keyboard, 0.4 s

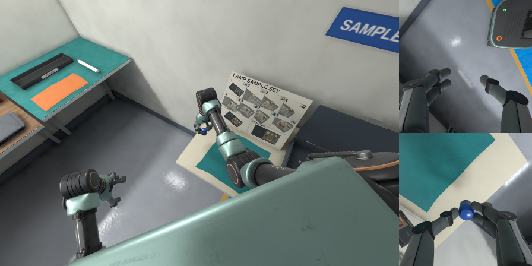R 28 697 467, 0 100 0, -97 0 -23, 22, tips 0 -20 145, 12 18 146, -12 20 147. L -345 682 154, -5 99 14, 34 15 -93, 53, tips 0 36 146, 12 -35 146, -12 -35 146. Base. Head -20 57. Camera 808, 0 84 54, 100 0 0

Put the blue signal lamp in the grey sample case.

R> a1 x15 L> a1 B 15 -11 -6.1
